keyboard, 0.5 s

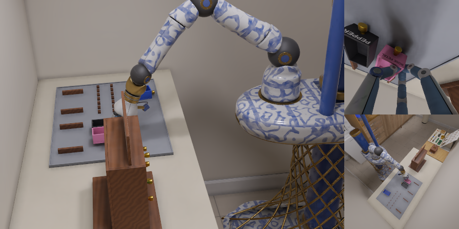R -234 1015 1622, -42 91 -6, 15 0 -99, 0, tips 0 -9 146, 5 5 146, -6 5 144. Base. Camera 1871, -1 50 86, 100 3 0

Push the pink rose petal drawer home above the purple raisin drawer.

> d61 r50 s53 z20 index 0 0 -1
